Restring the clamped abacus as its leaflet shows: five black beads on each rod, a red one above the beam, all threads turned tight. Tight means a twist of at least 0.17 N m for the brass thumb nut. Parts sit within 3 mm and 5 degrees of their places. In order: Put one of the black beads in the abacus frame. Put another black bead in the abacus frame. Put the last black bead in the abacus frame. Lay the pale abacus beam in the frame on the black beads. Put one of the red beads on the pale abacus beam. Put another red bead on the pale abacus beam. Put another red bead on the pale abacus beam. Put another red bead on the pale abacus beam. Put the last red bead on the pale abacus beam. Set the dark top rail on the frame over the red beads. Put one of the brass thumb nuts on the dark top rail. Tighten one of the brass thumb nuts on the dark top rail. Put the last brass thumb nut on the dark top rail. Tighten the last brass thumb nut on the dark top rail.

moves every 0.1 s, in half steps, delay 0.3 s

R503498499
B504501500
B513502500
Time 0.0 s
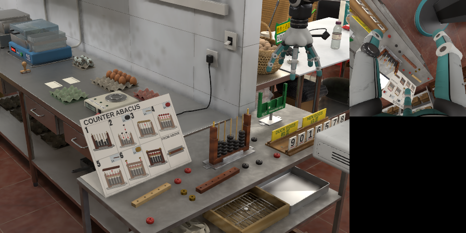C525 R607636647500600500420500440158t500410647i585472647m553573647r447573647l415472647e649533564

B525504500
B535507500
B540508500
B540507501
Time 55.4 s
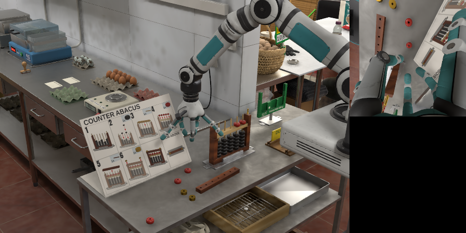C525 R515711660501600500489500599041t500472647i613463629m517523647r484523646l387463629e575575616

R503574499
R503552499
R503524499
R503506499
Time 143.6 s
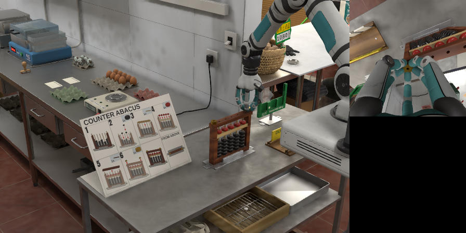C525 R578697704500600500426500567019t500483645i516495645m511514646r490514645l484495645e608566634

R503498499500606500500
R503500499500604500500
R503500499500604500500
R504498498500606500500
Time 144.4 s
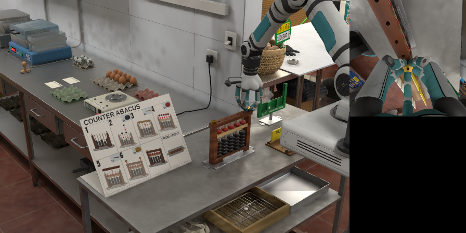C525 R577697704500600500568500574019t500483645i516495645m511514646r490514645l484495645e608566634

R504500498500606500500
R504498498500606500500
R504500498500604500500t500510495i487504493m489488491r507490494l513507492
R504500498500604500500t500504498i494502497m495495496r503496497l506503497
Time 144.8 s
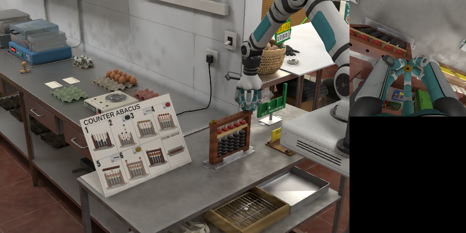C525 R577698704500600500600500504018t500483645i516495645m510514645r490513645l484494645e608566635

R504500498500604500500t500499500i501500500m501500500r501500500l500501500
R504500498500574500500r500501500l499500500
R504500498500532500500i501500500m500501500
R503500499t500500499m500501500r499501500
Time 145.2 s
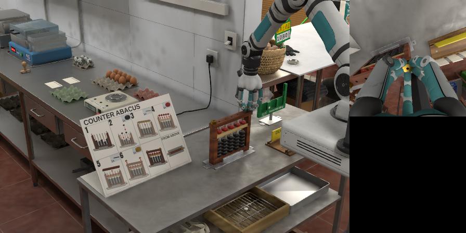C525 R577698704500600500574500433020t500482646i517495645m511515646r489514645l483494646e608566634

Rt500499500i502499500m501502500r498502500l498500500
Rt500497500i503499500m502503500r498503500l497499500
Rt500497500m501502500r498502500l497499500
R503498499500488500500i501500500r499501500
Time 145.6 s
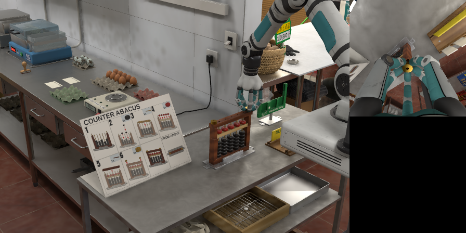C525 R578698704500600500556500417023t500480646i518494646m512516646r489515646l481494646e608566634

R501498498500448500500i502500500m501501500r499501500
R501498498500412500500t500499500m501502500r499502500l499500500
R501498498500396500500i502499501m501502501r499502501
R503498499500394500500t500499501
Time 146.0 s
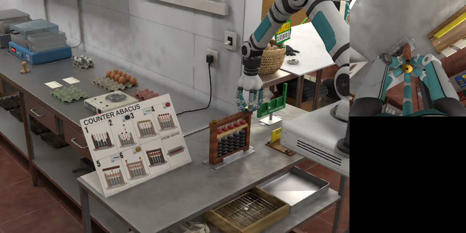C525 R578698704500600500563500422028t500477646i520493646m513518646r487517646l478493646e608566635

R501498498500394500500i501499501l499500501
R501498498500396500500
R501498498500396500500
R503498499500394500500
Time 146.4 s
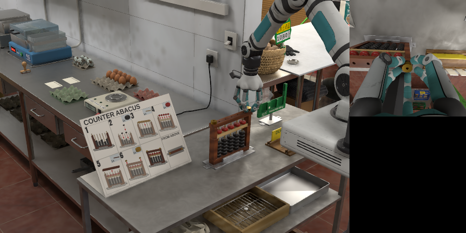C525 R578698704500600500599500487032t500476646i523493646m514520647r486519646l478493646e608566635

R503498499500394500500
R503498499499396502500
R501498498499396502500
R501498498500394500500
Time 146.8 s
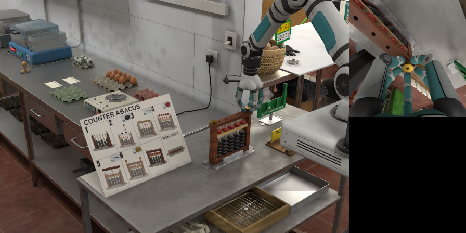C525 R578698704500600500579500562033t500476647i523492647m514520647r486520646l477493647e608566635

R501498498500394500500
R501498498500394500500
R503498499500396500500
R501498498500396500500
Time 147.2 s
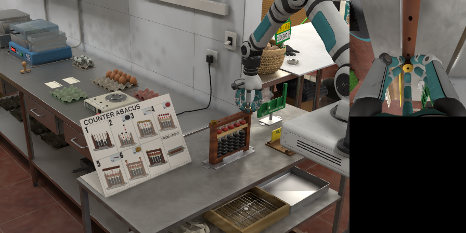C525 R578698704500600500512500599033t500476647i523492647m514520647r486520646l477493647e608566635

R501498498500394500500
R501498498500394500500
R503498499500394500500
R503498499500396500500
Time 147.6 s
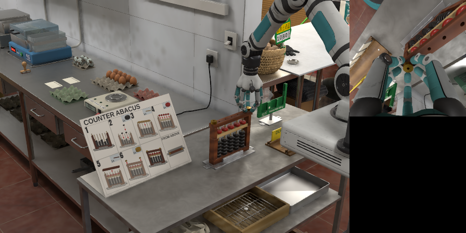C525 R578698704500600500438500579033t500476647i523492647m514520647r486520646l477493647e608566635

R501498498500396500500
R501498498500394500500
R502498497500394500500
R504498498500396500500
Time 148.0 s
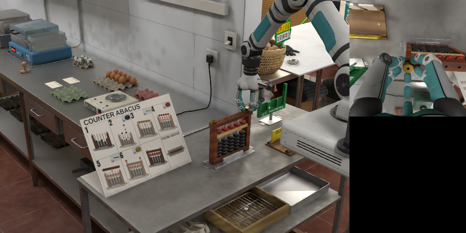C525 R578698704500600500401500512033t500476647i523492647m514520647r486520646l477493647e608566635

R503496499500396500500
R501496498500394500500
R501498498500394500500
R501498498500394500500t500503500i498501500m498498500r501498500l503501500
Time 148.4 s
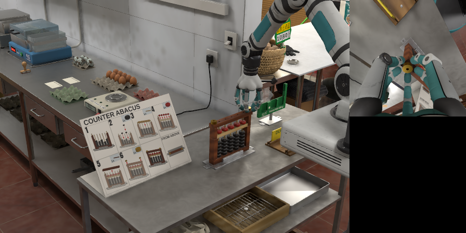C525 R578698704501600500422500438033t500476647i523492647m514520647r486520646l477493647e608566634

R503498499500394500500t500506500i495502500m497496500r503496500l506502500
R501498498500408500500m497495500
R501498498500448500500t500505500i495502500m497495500r503496500l505501500
Rt500502499i498501499m498498499r502498499l504501498
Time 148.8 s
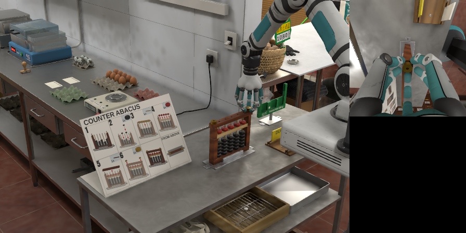C525 R578697704501600500489500401030t500478647i522493647m513519647r486519647l478493647e608566634

Rt500506496i492502495m495493495r505493495l510503494
R504498498499500502500t500508495i489503493m494491493r507491493l513504492
R503498499t500509495r507491494
Ri489504494m494492494r507491494l513504493
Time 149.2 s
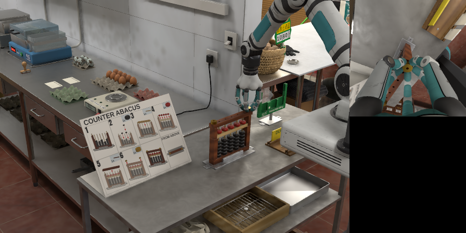C525 R578697704501600500522500402022t500482647i518495647m511515647r488516647l482494647e608566634

R503496499500514500500t500510495i488504493m493490494r508489493l515505492
R501496498500552500500t500508496i489503495m494492495r507491494l513504493
R502496497500588500500
R504496498500604500500t500508496i489504494m493491494r507490494
